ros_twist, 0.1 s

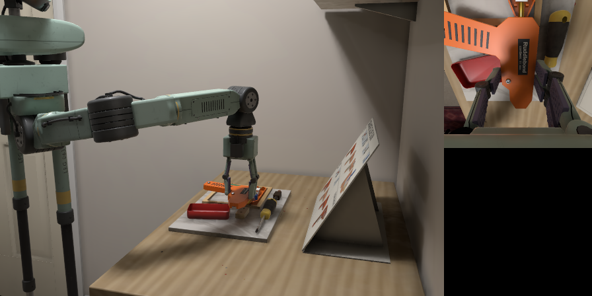R 676 292 89, 0 0 -100, 95 30 0, 55. Camera 1294 -687 449, -56 80 -21, 82 57 0

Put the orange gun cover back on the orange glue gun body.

twist: {linear: {x: -0.078, y: 0.247, z: -0.001}, angular: {x: 0.00, y: 0.00, z: 0.00}}
gripper: {position: 0.046}
